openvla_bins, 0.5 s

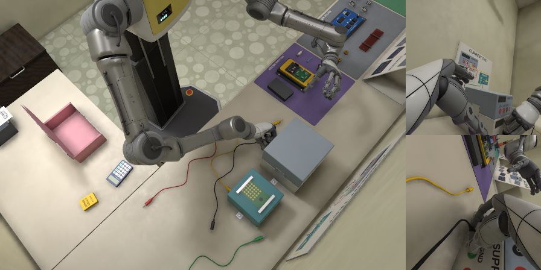R 272 41 1287, 47 70 53, 70 -67 25, 0, tips 18 40 122, 22 64 123, 7 49 68, -11 46 60. L 429 -170 1223, -61 79 2, -33 -28 90, 104, tips 9 10 133, 25 -112 135, 6 -113 135, -11 -113 131. Camera 1234, -7 -42 -91

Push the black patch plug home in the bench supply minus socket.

128 127 128 128 128 128 22 126 118 129 126 137 129 128 128 130 128 127 130 128 127 128 128 128 128 255 128 128 128 128 128 128 128 128 128 128 128 128
